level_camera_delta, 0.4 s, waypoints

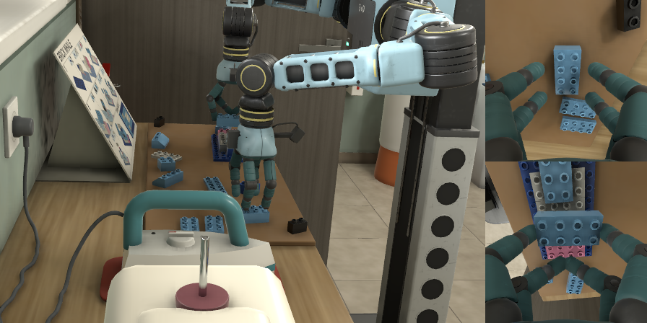R 0 416 1616, -1 100 1, -100 -1 1, 56, tips 18 -34 130, 19 39 131, -19 5 124, -19 -6 124. L 42 449 1170, 0 100 0, 29 0 -96, 43, tips 19 30 131, 19 -30 131, -19 -30 131, -19 30 130. Base. Camera 506, 2 31 95, 100 -6 0

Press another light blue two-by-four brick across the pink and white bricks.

R506505497500491499485t500532490i500452482m500485491r500515491 L500500500500500500501t500500500i500500500m500500500r500500500 B500500500
